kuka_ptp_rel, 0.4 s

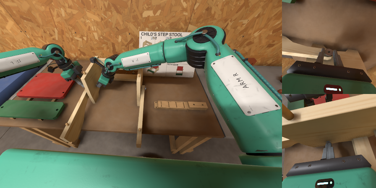R joints 101 -9 -115 75 -58 32 159, 559 291 79, 1 61 -79, 100 -1 1, 0. L joints 105 68 -113 101 -70 72 117, 559 377 91, 0 -31 -95, 100 -1 0, 29. Torso joints 602. Base. Camera 132 7 538, 63 4 -77, 6 -100 0

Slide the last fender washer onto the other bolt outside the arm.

L: PTP_REL {A1 -0.38, A2 -0.42, A3 -0.01, A4 0.41, A5 -0.27, A6 -0.63, A7 0.71}
L: GRIP(0.0)
